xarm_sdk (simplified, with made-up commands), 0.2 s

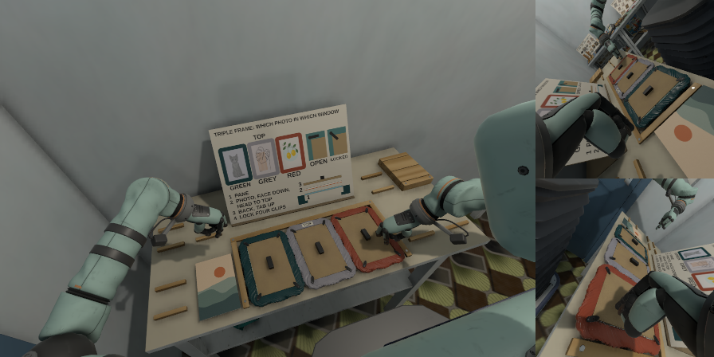R 339 -167 43, 0 0 -100, 35 94 0, 0, tips 18 37 68, 14 41 105, 5 36 63. L 458 268 115, 0 0 -100, 0 100 0, 0, tips 18 -38 67, 15 -40 104, 5 -37 63. Base. Camera 82 198 659, 69 -14 -71, -27 -96 -7
right.set_servo_cartesian([338.8, -167.3, 42.9, 179.7, 0.1, 159.8])
right.set_gripper_position(0)
right.move_thumb(17.8, 37.0, 67.6)
right.move_index(14.4, 40.5, 104.7)
right.move_middle(4.8, 36.3, 62.7)
left.set_servo_cartesian([458.4, 268.2, 115.2, -180.0, 0.0, 179.8])
left.set_gripper_position(0)
left.move_thumb(18.0, -37.6, 67.3)
left.move_index(14.5, -40.5, 104.4)
left.move_middle(4.9, -36.5, 62.9)
base.move(0.0, 0.0, 0.0)

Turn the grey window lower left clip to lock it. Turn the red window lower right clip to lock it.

right.set_servo_cartesian([321.1, -184.1, 42.6, 179.8, 0.0, 153.8])
right.move_thumb(17.4, 37.5, 67.6)
right.move_index(14.2, 40.8, 105.1)
right.move_middle(4.8, 36.3, 62.6)
left.set_servo_cartesian([458.4, 268.2, 115.1, -180.1, 0.0, 179.8])
left.move_thumb(18.6, -37.9, 66.8)
left.move_index(14.5, -40.6, 104.4)
left.move_middle(5.5, -36.1, 63.0)
base.move(0.1, 0.2, 0.0)
